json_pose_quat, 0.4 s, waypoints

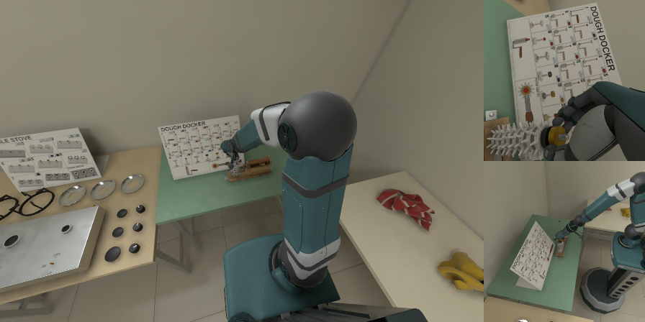R 550 111 185, 22 -28 -93, 78 62 0, 26, tips 15 20 124, 24 60 125, 6 62 126. Base. Head -10 50. Camera 16 160 778, 63 -11 -77, -17 -98 0
{"arm": {"position": [0.550, 0.111, 0.185], "rotation": [0.163, 0.426, 0.886, -0.079], "gripper": 0.026, "thumb": [0.015, 0.020, 0.124], "index": [0.024, 0.060, 0.125], "middle": [0.006, 0.062, 0.126]}, "base": [0.000, 0.000, 0.000], "head": [-0.174, 0.874]}

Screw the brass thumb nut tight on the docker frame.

{"arm": {"gripper": 0.007, "thumb": [0.017, 0.043, 0.118], "index": [0.022, 0.051, 0.121], "middle": [0.005, 0.051, 0.120]}}
